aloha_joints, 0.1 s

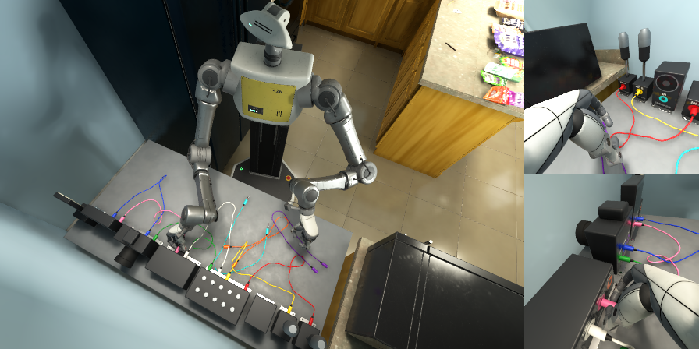R joints 28 12 -21 80 -10 -92 139, 719 -265 49, 56 20 -80, -16 -93 -34, 0, tips 18 42 122, 19 67 123, 7 48 68, -11 47 60. L joints 25 43 -42 125 8 -95 108, 600 239 164, 26 -27 -93, -71 -71 0, 10, tips 17 -32 122, 18 -70 123, 7 -47 80, -11 -43 71. Torso joints 826. Base. Camera 892 105 1229, -47 -6 -88, -20 98 4
[0.429, 0.756, -0.741, 2.179, 0.147, -1.660, 1.884, 0.10, 0.017, -0.032, 0.122, 0.018, -0.070, 0.123, 0.007, -0.047, 0.080, -0.011, -0.043, 0.071, 0.491, 0.202, -0.366, 1.403, -0.169, -1.600, 2.417, 0.00, 0.018, 0.042, 0.122, 0.019, 0.067, 0.123, 0.007, 0.048, 0.068, -0.011, 0.047, 0.060, 0.826, 0.000, 0.000, 0.000]

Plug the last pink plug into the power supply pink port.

[0.429, 0.756, -0.742, 2.178, 0.147, -1.659, 1.884, 0.09, 0.017, -0.033, 0.122, 0.018, -0.070, 0.123, 0.007, -0.047, 0.080, -0.011, -0.043, 0.070, 0.490, 0.202, -0.366, 1.404, -0.170, -1.600, 2.418, 0.01, 0.018, 0.039, 0.122, 0.018, 0.069, 0.123, 0.007, 0.048, 0.068, -0.011, 0.047, 0.060, 0.826, 0.000, 0.000, 0.000]
